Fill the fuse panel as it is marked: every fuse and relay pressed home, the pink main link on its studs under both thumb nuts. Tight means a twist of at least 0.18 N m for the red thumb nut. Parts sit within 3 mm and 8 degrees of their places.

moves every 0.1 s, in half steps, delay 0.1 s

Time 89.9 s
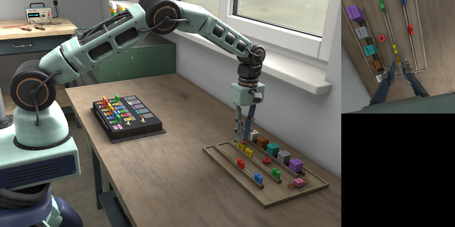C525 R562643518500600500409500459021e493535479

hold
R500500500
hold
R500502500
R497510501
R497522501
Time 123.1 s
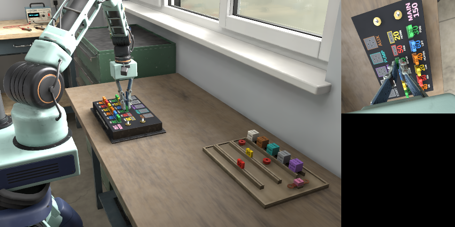C525 R453644588500600499409499459007e448520520

R500498500
hold
hold
R499498502500500500513
hold
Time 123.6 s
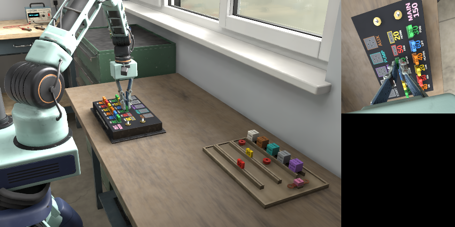C525 R453644588499600499409499459007e448520520

hold
hold
hold
R500496500
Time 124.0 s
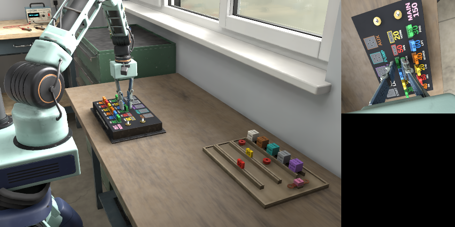C525 R453644589499600499409499459021e448520520

R501484498
R501468498
R514464488
R536474467
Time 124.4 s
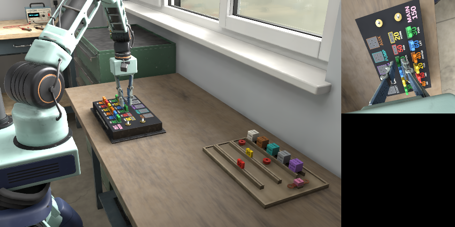C525 R454639588500600499409499459021e448517517

R558488446
R573496431
R578498425
R581500424
